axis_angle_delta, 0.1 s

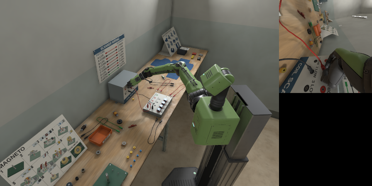R 518 -614 152, 65 -33 -69, 58 80 16, 1, tips 19 34 107, 20 55 107, 6 45 63, -10 43 56. Base. Camera 455 673 1059, -2 -79 -61, -100 3 -1

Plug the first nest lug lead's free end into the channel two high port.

position: 0.2 -0.1 -0.1; rotation: 0.21 0.15 0.97 0.3; gripper: 0.1; thumb: 0.0 -0.2 0.0; index: -0.1 0.1 0.0; middle: 0.0 0.0 0.0; ring: 0.0 0.0 0.0
base: 0.0 0.0 0.0
